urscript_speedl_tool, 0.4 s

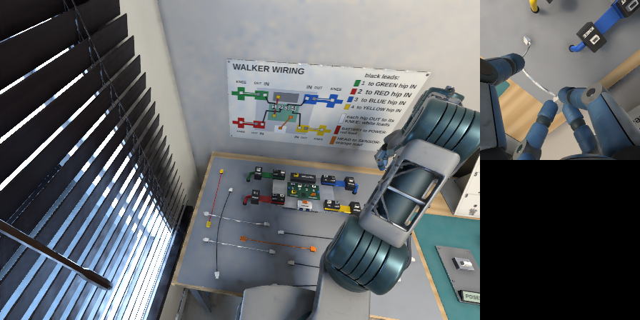R 528 623 520, 1 100 1, 15 -1 99, 70, tips 0 -71 158, 10 0 158, 0 18 158, -18 0 161. Base. Camera 805, 0 75 66, 100 0 0

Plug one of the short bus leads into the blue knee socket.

speedl(in_tool([0.127, -0.019, 0.105, 0.00, 0.01, 0.00]), a=5)
rq_move(144)
set_thumb([0.000, 0.000, 0.000])
set_index([0.000, 0.000, 0.000])
set_middle([0.000, 0.000, 0.000])
set_ring([0.000, 0.000, 0.000])
set_base([0.000, 0.000, 0.000])
